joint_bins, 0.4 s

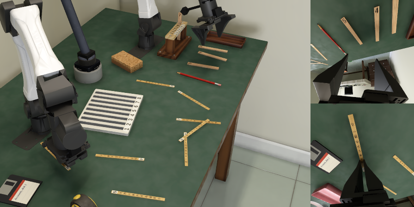R joints -29 -5 129 56 89 -13, 227 -401 839, 2 0 -100, 27 96 1, 8. L joints 2 -14 120 49 88 -23, 336 303 912, 42 -4 -91, 40 91 14, 75. Camera 837 -940 1626, -40 68 -61, 86 51 1

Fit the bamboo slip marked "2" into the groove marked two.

205 127 112 134 130 168 22 128 128 128 128 128 128 255
